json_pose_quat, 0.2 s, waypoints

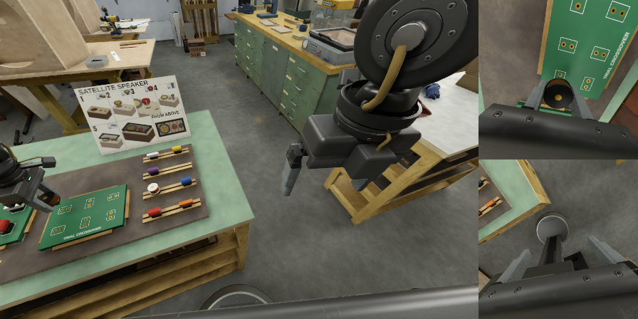R 277 -153 344, 0 0 -100, 0 -100 0, 110. L 442 556 88, 0 -1 -100, -96 -26 0, 46. Base. Camera 129 -6 584, 66 -5 -75, -8 -100 0
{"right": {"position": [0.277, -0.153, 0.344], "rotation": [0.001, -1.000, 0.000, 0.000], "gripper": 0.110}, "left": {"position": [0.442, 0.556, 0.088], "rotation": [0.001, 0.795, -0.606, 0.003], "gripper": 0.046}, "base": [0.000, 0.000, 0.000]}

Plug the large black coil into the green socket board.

{"right": {"position": [0.277, -0.154, 0.344]}, "left": {"position": [0.441, 0.553, 0.078], "rotation": [0.000, 0.795, -0.606, -0.003], "gripper": 0.036}}
